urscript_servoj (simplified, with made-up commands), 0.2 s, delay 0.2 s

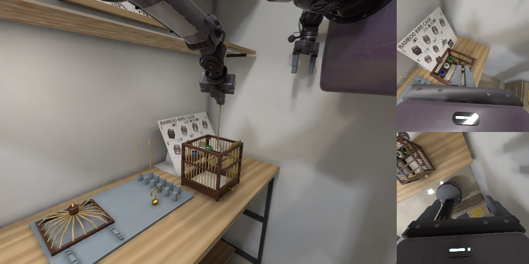R joints -17 139 23 111 -68 41 138, 439 -313 529, 0 0 -100, 0 -100 0, 110. L joints 82 72 -94 131 -33 -15 90, 474 103 406, 51 -55 -66, -74 -67 -1, 7. Torso joints 947. Base. Camera -112 544 487, 83 -50 -27, -51 -86 4
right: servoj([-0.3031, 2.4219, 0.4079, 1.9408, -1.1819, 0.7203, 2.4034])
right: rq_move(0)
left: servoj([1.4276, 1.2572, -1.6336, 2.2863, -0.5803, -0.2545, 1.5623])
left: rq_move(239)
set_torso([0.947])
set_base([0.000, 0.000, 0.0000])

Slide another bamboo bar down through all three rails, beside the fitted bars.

right: servoj([-0.2962, 2.4235, 0.4086, 1.9405, -1.1874, 0.7271, 2.4009])
left: servoj([1.4525, 1.1925, -1.6470, 2.3079, -0.5972, -0.2507, 1.5801])
left: rq_move(245)
set_torso([0.944])
set_base([0.000, 0.000, 0.0001])
